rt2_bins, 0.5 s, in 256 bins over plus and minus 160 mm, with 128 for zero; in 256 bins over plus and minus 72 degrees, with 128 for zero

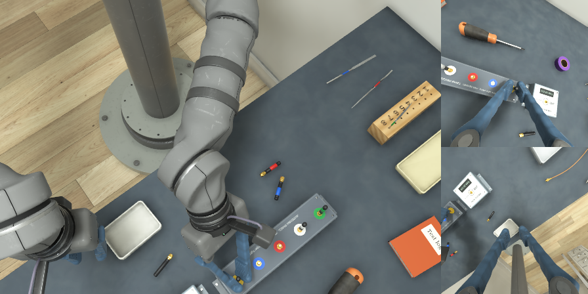R 620 -305 156, 0 0 -100, -34 -94 0, 22. L 764 -114 69, 56 -1 -83, 28 -94 20, 7. Camera 801 -167 821, -33 18 -93, 48 88 0

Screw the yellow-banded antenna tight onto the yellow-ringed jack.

0 128 128 128 128 128 128 211 128 128 128 148 135 44 254
